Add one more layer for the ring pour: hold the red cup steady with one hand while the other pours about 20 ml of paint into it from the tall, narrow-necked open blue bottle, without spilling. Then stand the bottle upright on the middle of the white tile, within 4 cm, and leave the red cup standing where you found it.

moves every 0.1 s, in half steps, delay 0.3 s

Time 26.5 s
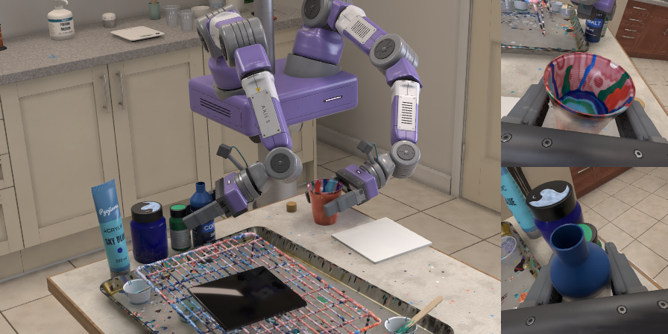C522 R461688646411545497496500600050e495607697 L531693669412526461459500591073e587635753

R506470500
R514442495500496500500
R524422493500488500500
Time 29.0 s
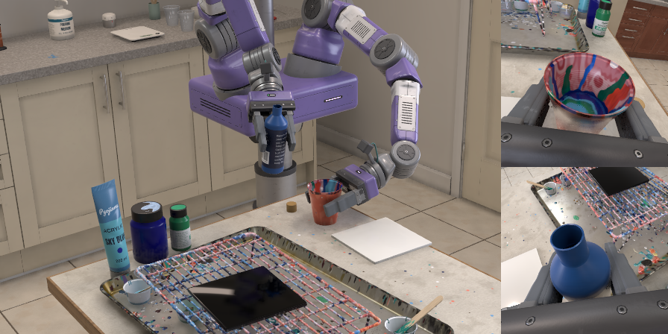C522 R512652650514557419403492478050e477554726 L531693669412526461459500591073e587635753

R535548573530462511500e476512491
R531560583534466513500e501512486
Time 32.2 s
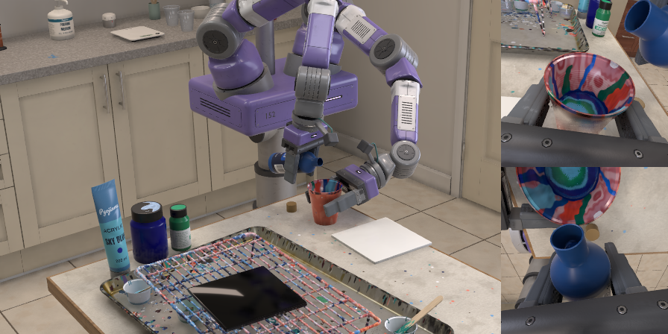C522 R523684687485598516427500432050e539579735 L531693669412526461459500591073e587635753

hold
hold
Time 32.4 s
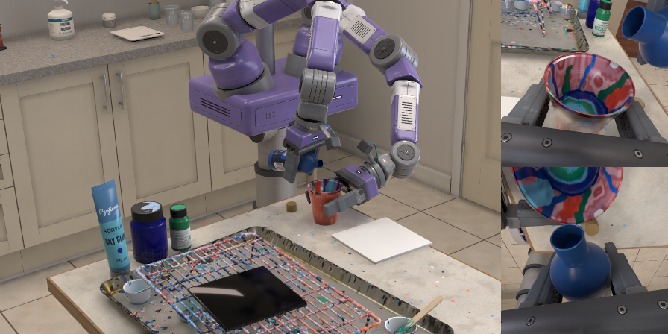C522 R522684687480595522427501432050e540582734 L531693669412526461459500591073e587635753

hold
hold
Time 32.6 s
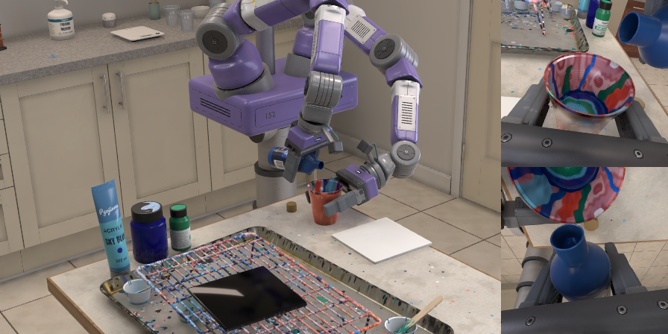C522 R522683688476593526427500432050e541585733 L531693669412526461459500591073e587635753

hold
hold
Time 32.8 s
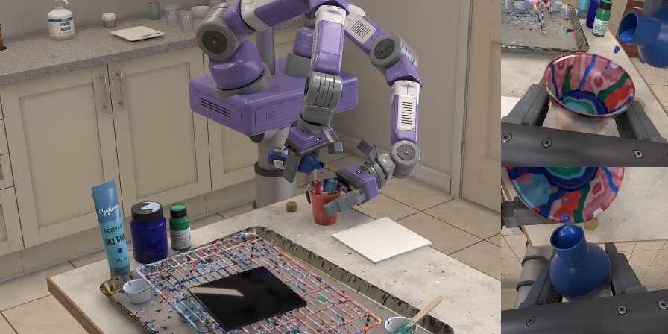C522 R522683688476593526427500432050e541585733 L531693669412526461459500591073e587635753

hold
hold
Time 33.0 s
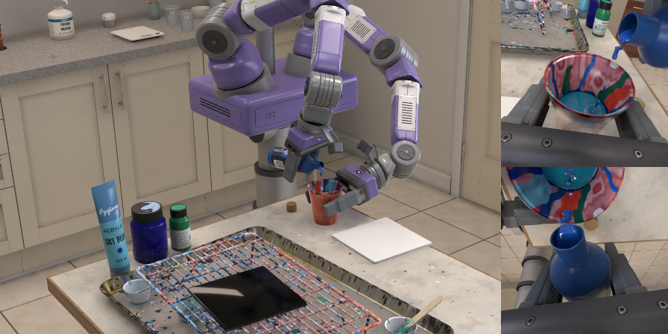C522 R522683688476593526427501432050e541585733 L531693669412526461459500591073e587635753

hold
hold
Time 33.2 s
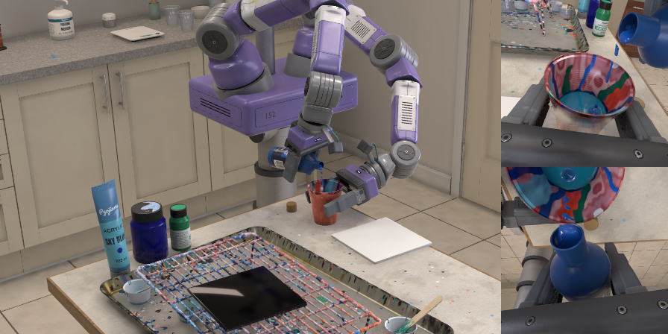C522 R522683688476593526427501432050e541585733 L531693669412526461459500591073e587635753

hold
hold
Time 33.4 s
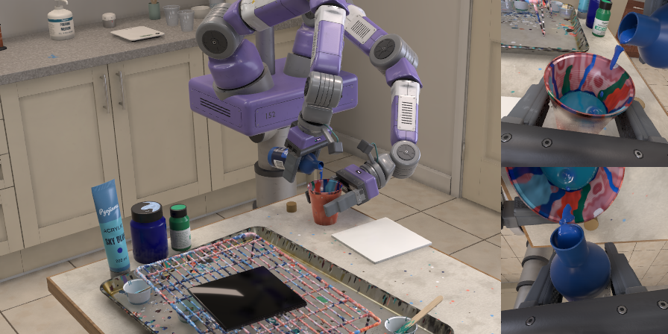C522 R522683688476593526427501432050e541585733 L531693669412526461459500591073e587635753

hold
hold
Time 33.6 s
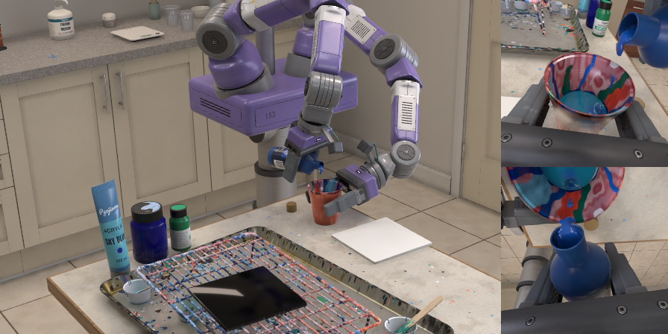C522 R522683688476593526427501432050e541585733 L531693669412526461459500591073e587635753

hold
hold
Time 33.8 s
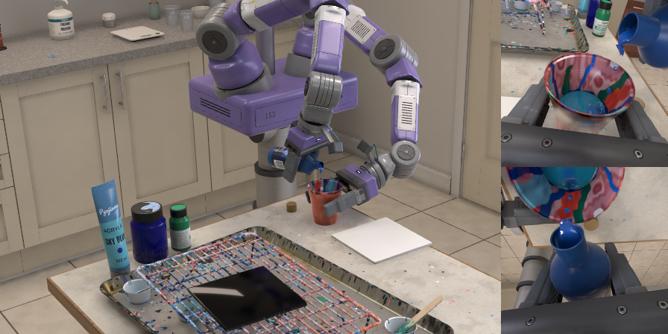C522 R522683688476593526427501432050e541585733 L531693669412526461459500591073e587635753

hold
hold
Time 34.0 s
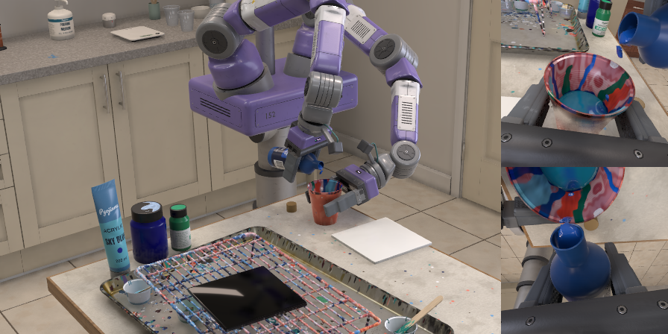C522 R522683688476593526427501432050e541585733 L531693669412526461459500591073e587635753

hold
hold
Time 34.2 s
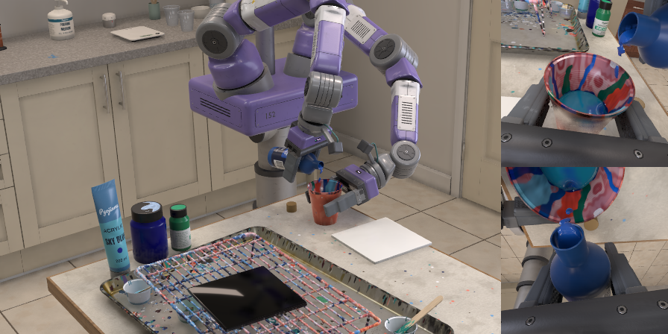C522 R522683688476593526427501432050e541585733 L531693669412526461459500591073e587635753

R498498500502500504500
R498496500504500506500
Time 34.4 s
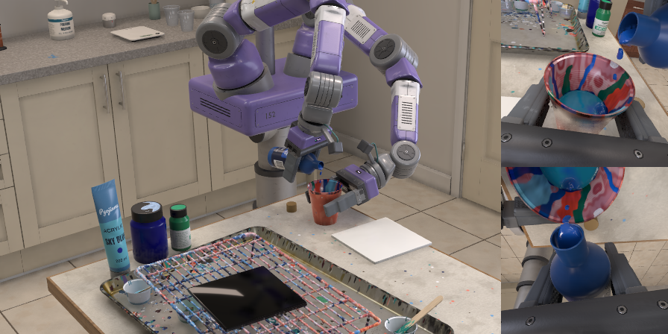C522 R522683688476593526427501432050e541585733 L531693669412526461459500591073e587635753

R500498500504500504500
R500498500502500502500
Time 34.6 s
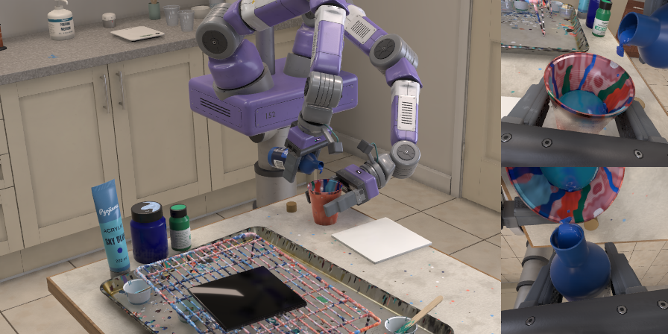C522 R522683688476593526427501432050e541585733 L531693669412526461459500591073e587635753

hold
R500498500
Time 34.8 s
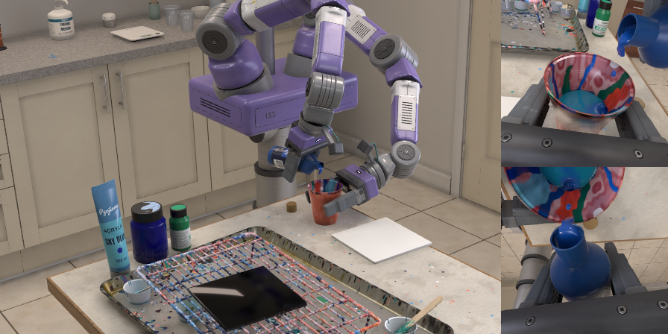C522 R522683688474593528427500432050e541586733 L531693669412526461459500591073e587635753

hold
hold
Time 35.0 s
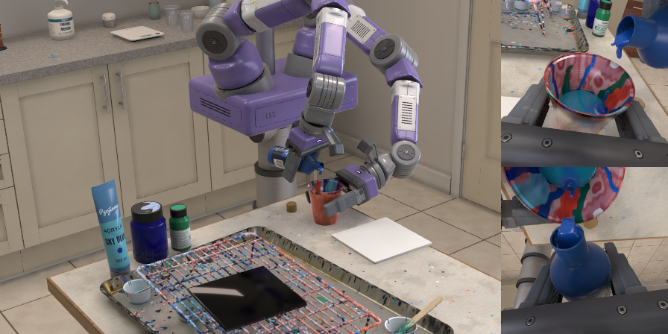C522 R521683688473592529427500432050e541586732 L531693669412526461459500591073e587635753

hold
hold
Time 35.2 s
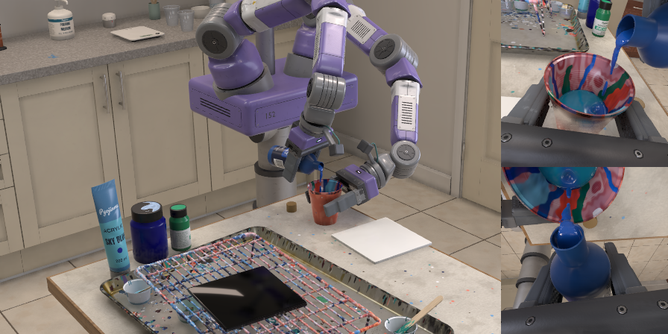C522 R521683688473592529427500432050e541586732 L531693669412526461459500591073e587635753

hold
hold
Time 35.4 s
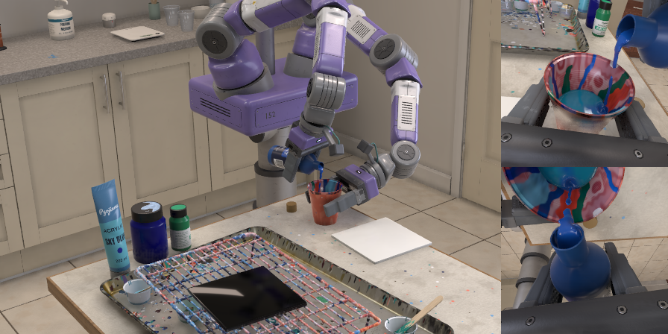C522 R521683688473592528427500432050e541586732 L531693669412526461459500591073e587635753

hold
hold
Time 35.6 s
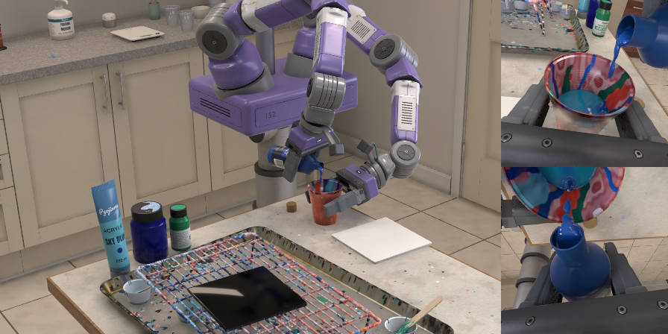C522 R521683688473592528427500432050e541586732 L531693669412526461459500591073e587635753

hold
hold
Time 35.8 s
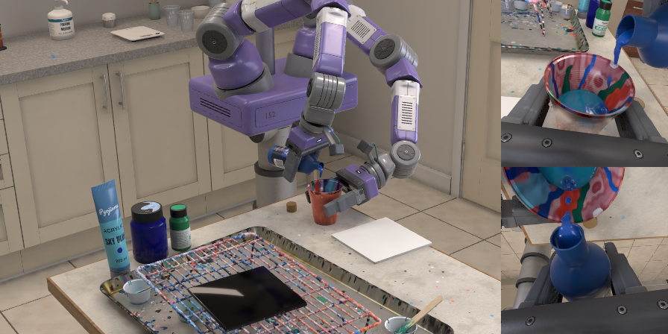C522 R521683688473592528427500432050e541586732 L531693669412526461459500591073e587635753

hold
hold
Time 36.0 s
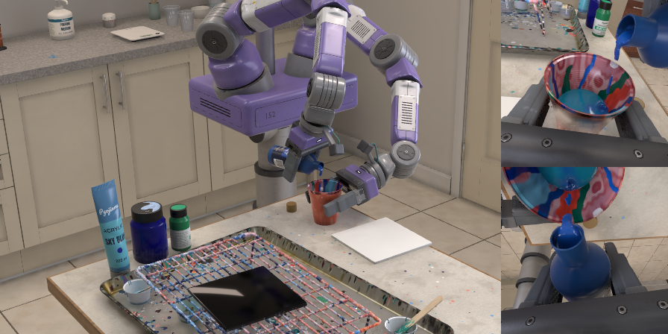C522 R521683688473592528427500432050e541586732 L531693669412526461459500591073e587635753

hold
hold
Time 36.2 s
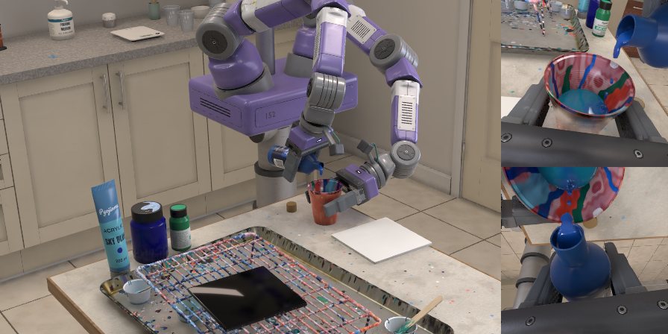C522 R521683688473592528427500432050e541586732 L531693669412526461459500591073e587635753

hold
hold
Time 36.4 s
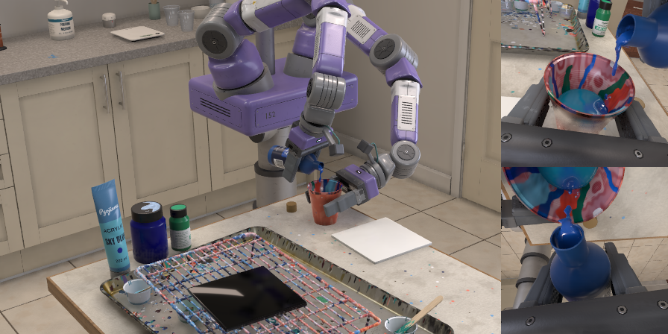C522 R521683688473592528427500432050e541586732 L531693669412526461459500591073e587635753

hold
hold
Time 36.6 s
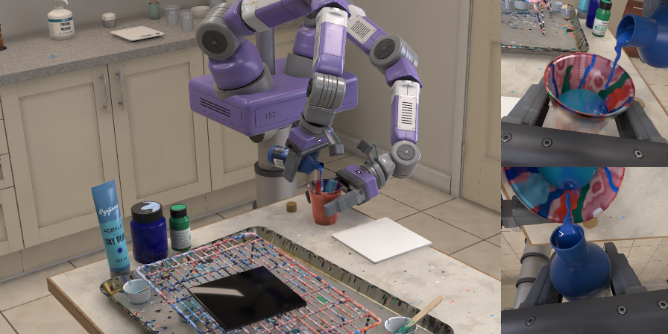C522 R521683688473592528427500432050e541586732 L531693669412526461459500591073e587635753

hold
hold
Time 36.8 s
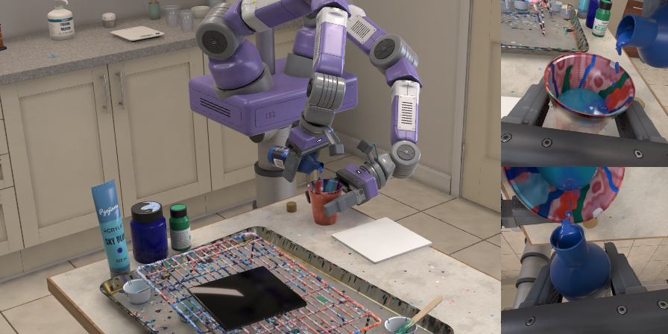C522 R521683688473592528427500432050e541586732 L531693669412526461459500591073e587635753

hold
hold
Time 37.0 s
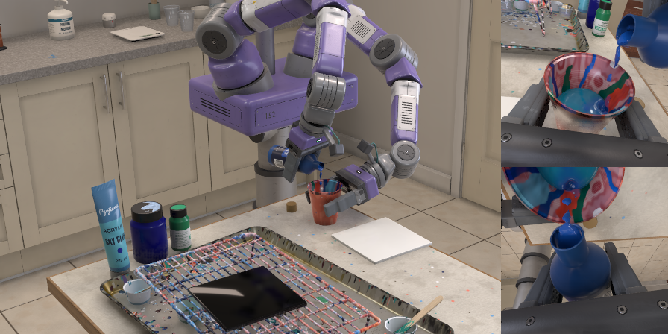C522 R521683688473592528427500432050e541586732 L531693669412526461459500591073e587635753

hold
hold
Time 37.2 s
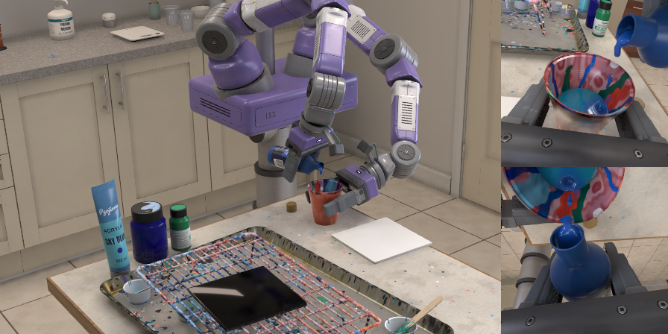C522 R521683688473592528427500432050e541586732 L531693669412526461459500591073e587635753

hold
hold
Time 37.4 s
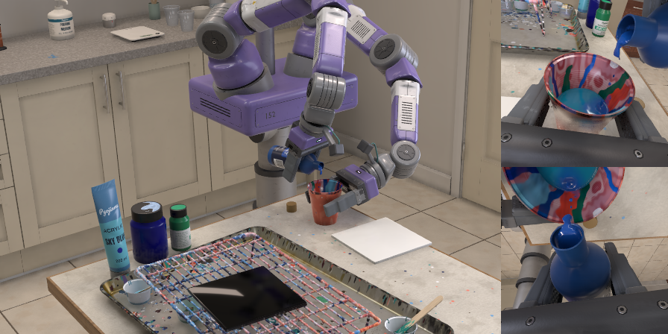C522 R521683688473592528427500432050e541586732 L531693669412526461459500591073e587635753

R500500500498500498500
R502504498488500488500
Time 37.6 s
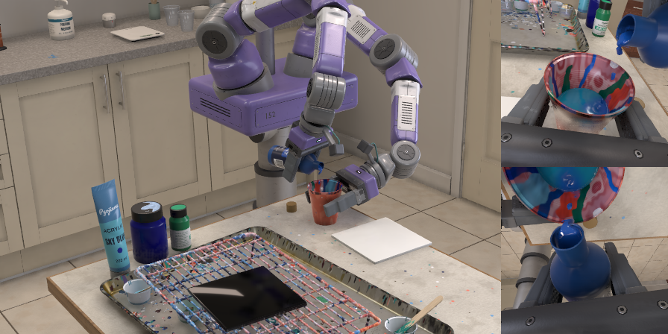C522 R521683688473592528427500432050e541586732 L531693669412526461459500591073e587635753

R506506496477500479500
R508504494471500471500
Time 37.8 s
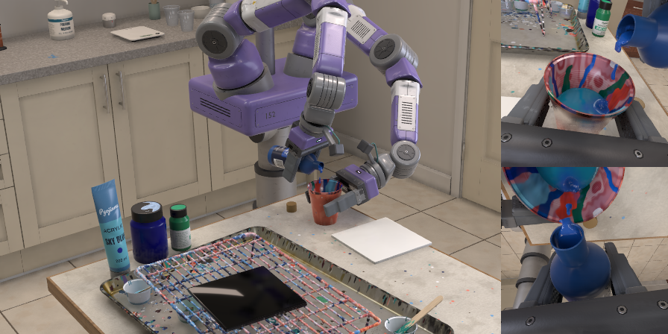C522 R521683688473592528427500432050e541586732 L531693669412526461459500591073e587635753

R510500490467500469500
R512494488465500467500
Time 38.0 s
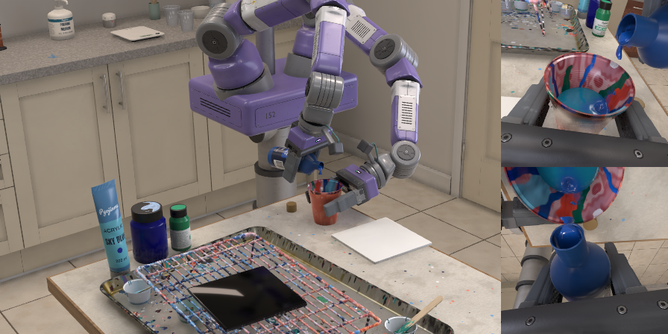C522 R522684687477594525427500432050e541584733 L531693669412526461460500591073e587635753

R512490488465500467500
R510484490467500469500
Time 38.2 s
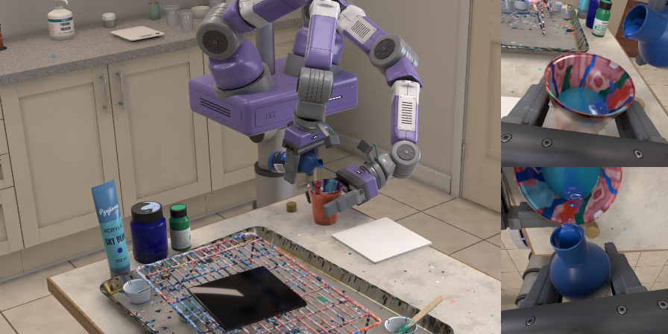C522 R523684687487598514427500432050e538578735 L531693669412526461459500591073e587635753

R510480490469500471500
R508482490475500477500e366460459
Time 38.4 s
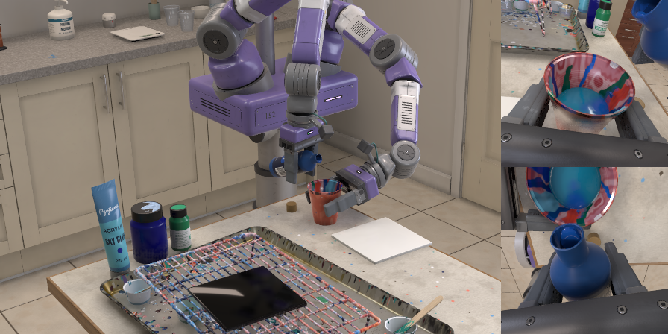C522 R524684685500600501427500432050e532570735 L531693669412526461459500591073e587635753

R502482494485500487500
R500486502492498492500e438488488
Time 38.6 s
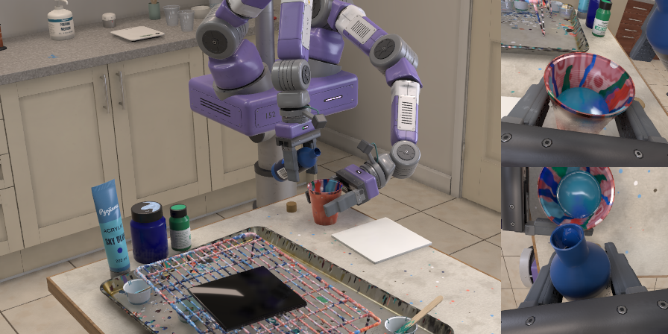C522 R525683684512599488427500432050e521563733 L531693669412526461459500591073e587635753

R504488504494498492500e480492503
R502488498490500490500e513494514
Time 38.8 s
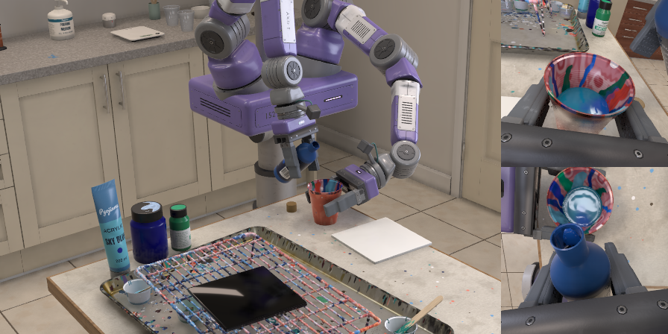C522 R526681683520595478427500432050e506558728 L531693669412526461459500591073e587635753

R504488496488500490500e525496517
R504482490488500490500
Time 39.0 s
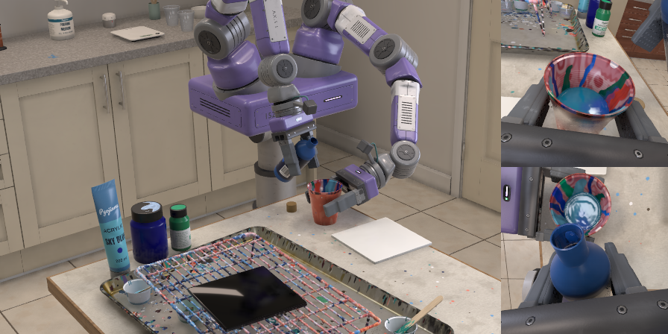C522 R526679683524594475427500432050e499556727 L531693669412526461459500591073e587635753

R515458481481498481500
R529432471471496471500
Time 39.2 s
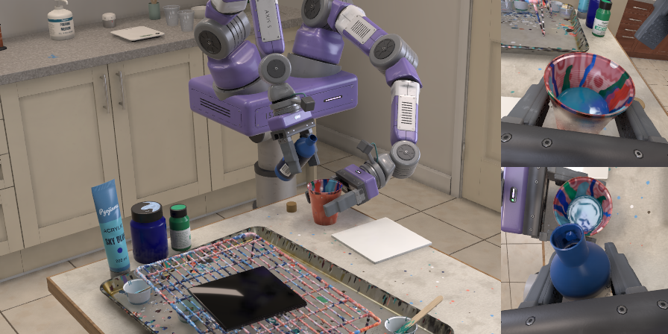C522 R526678683527592472427501432050e500555728 L531693669412526461459500591073e587635753

R542418458471490467500
R552418450473484467500
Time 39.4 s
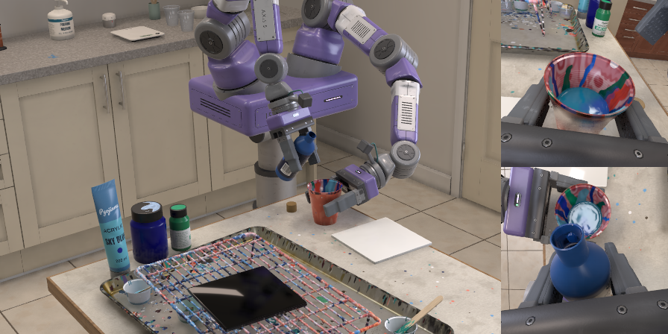C522 R527676682530590468427500432050e502555730 L531693669412526461459500591073e587635753

R558430446477476467500
R562444446481470469500
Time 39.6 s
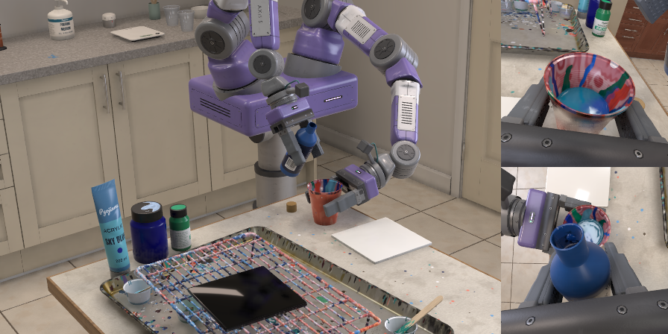C522 R530669679540582460428501430050e503553734 L531693669412526461459500591073e587635753

R562462446483466475500
R562478446485462479500
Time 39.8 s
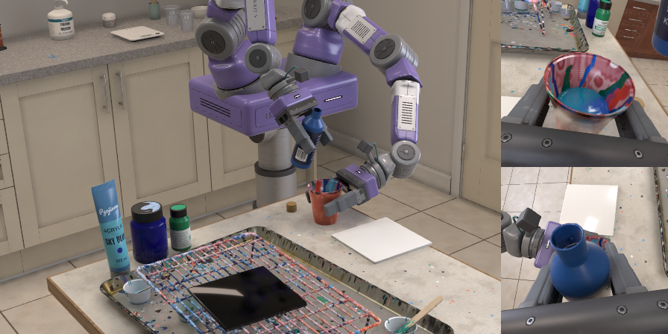C522 R535660674552572454433502426050e500551734 L531693669412526461459500591073e587635753

R560498450487458482500
R556516452489456486500
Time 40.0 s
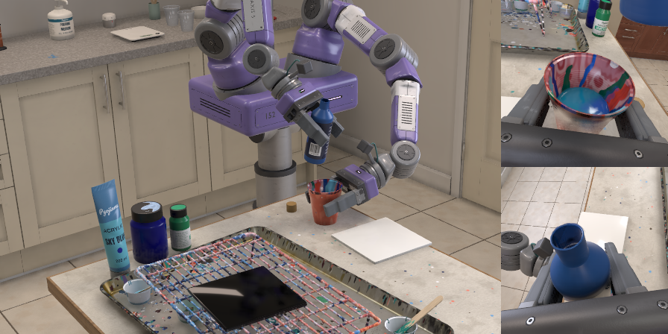C522 R542654668565561456442504419050e498553731 L531693669412526461459500591073e587635753

R554534456494456490500e538592433
R550550458496454494500
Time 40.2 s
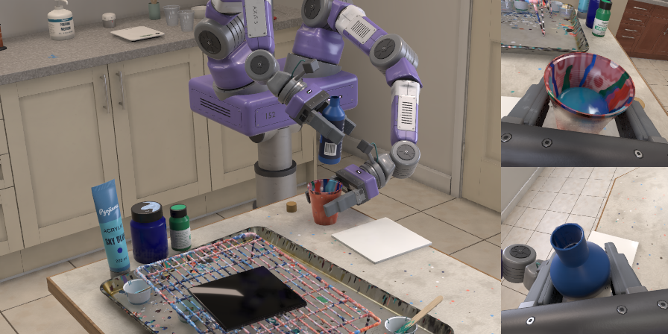C522 R549651662576553462454503411050e499558725 L531693669412526461459500591073e587635753

R547564464498456498500
R541572468500458500500
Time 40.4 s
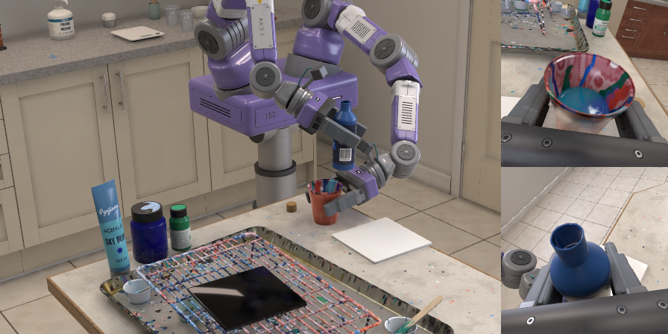C522 R555652657584548474469501405050e502565718 L531693669412526461459500591073e587635753

R533576477500464500500
R525578483500470500500
